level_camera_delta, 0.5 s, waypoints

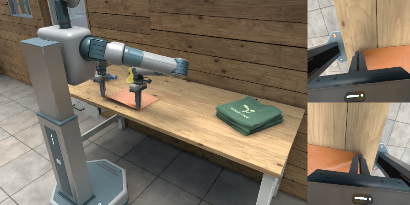R -131 810 1472, -6 99 -8, -59 -10 -80, 6. L -408 806 1652, -6 100 -8, 59 10 80, 3. Base. Camera 1648, -1 47 88, 100 3 0

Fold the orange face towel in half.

R516461520488500508501 L520449526488500509499 B500500500
